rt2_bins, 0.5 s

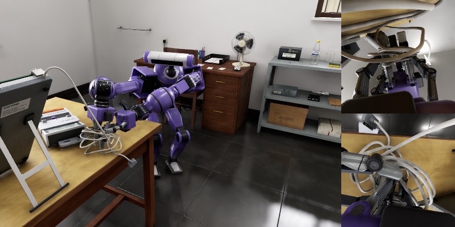R 793 -513 810, 18 -20 -96, 55 -79 26, 6. L 775 -485 865, 58 -81 1, 81 58 4, 85. Camera 1815 -474 1376, -88 26 -40, 28 96 1

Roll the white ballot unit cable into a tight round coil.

0 131 126 113 128 128 128 239 126 129 134 127 128 129 58
